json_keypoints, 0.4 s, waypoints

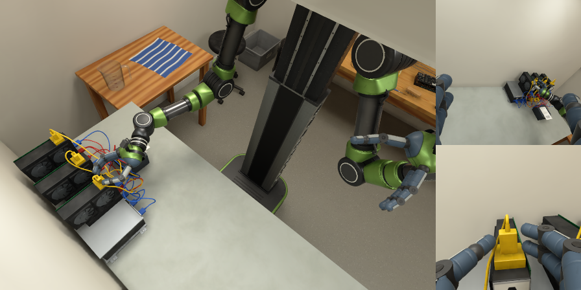R 716 -257 1128, 100 -7 -6, -7 -100 5, 30, tips 0 -24 146, 12 23 147, -12 23 147. L 368 352 1466, 81 -50 -30, -40 -85 34, 126, tips 0 75 145, 12 -74 147, -12 -74 147. Base. Camera 804 247 1934, -46 -32 -83, -65 76 7
{"right": {"points": [596.3, -248.8, 1135.3, 717.5, -232.7, 1126.8, 714.1, -282.2, 1129.5], "thumb": [0.0, -23.7, 145.5], "index": [11.5, 23.1, 146.6], "middle": [-11.5, 23.1, 146.7]}, "left": {"points": [270.7, 412.5, 1501.4, 338.8, 290.0, 1490.9, 397.6, 414.2, 1441.1], "thumb": [0.0, 75.2, 145.4], "index": [11.5, -74.1, 146.5], "middle": [-11.5, -74.1, 146.5]}, "base": [0.0, 0.0, 0.000]}

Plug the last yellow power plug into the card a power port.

{"right": {"points": [532.9, -267.2, 1163.0, 654.0, -250.8, 1155.4, 651.0, -299.0, 1158.1], "thumb": [0.0, -23.0, 145.7], "index": [11.5, 22.3, 146.6], "middle": [-11.5, 23.0, 146.9]}, "left": {"points": [270.0, 412.6, 1501.4, 338.1, 290.2, 1490.9, 396.9, 414.3, 1441.2]}, "base": [-0.1, 0.0, 0.000]}
